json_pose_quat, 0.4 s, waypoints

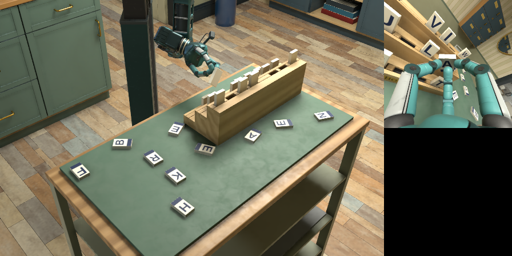R 184 -415 1004, 50 -86 -13, -81 -51 29, 17, tips 0 -23 153, 20 11 153, 4 -2 139. Base. Camera 135 -1668 1776, -1 78 -63, 100 1 0
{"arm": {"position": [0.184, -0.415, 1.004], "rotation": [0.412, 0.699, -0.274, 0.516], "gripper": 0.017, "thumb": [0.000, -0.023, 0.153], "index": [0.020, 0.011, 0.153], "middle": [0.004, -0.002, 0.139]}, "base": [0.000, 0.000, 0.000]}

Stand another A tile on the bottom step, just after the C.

{"arm": {"position": [0.214, -0.391, 0.983], "rotation": [0.197, 0.680, -0.447, 0.546], "gripper": 0.002, "thumb": [0.000, 0.001, 0.141], "index": [-0.009, -0.006, 0.134], "middle": [0.003, -0.002, 0.140]}}
